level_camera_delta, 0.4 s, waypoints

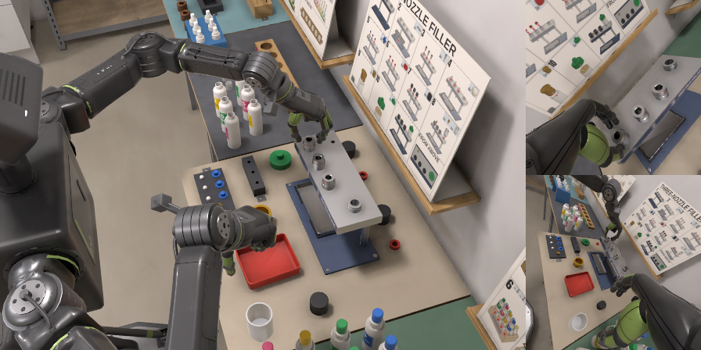R -75 834 577, 0 100 -1, 56 1 83, 72, tips 15 3 125, 24 90 126, 6 90 126, -10 40 66, -22 39 59. L 62 942 976, 1 100 0, -100 1 -2, 34, tips 15 -22 124, 24 -71 126, 6 -71 126, -10 -40 63, -21 -39 58. Base. Camera 1151, -4 74 67, 100 5 0

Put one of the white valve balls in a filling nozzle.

R499500500500500501501t500500500i500500500m500500500r500500500l501500500 L500488501t500500500i500500500m500500500r500500502l500499501 B500500500
